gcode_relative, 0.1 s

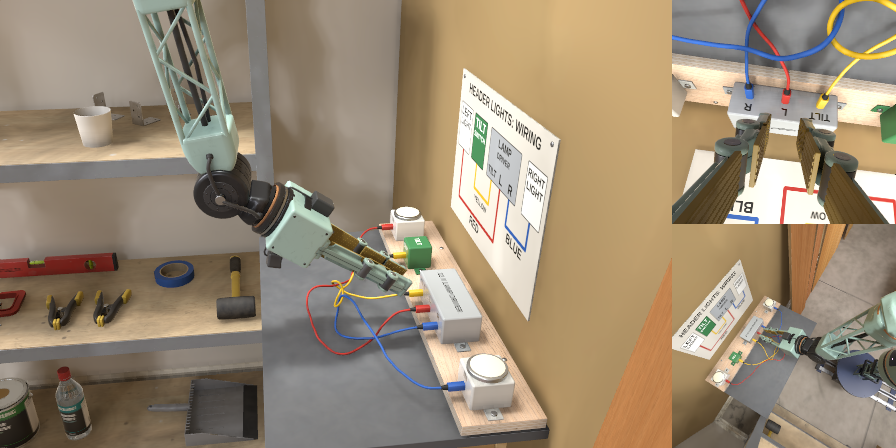R 906 300 115, 82 0 -57, 0 100 0, 32. Camera 694 -598 689, 11 88 -46, 99 -12 0

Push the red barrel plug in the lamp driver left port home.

G91 G1 X-17.1 Y-0.3 Z15.5 A0.1 B-0.2 C0.2 S71.8
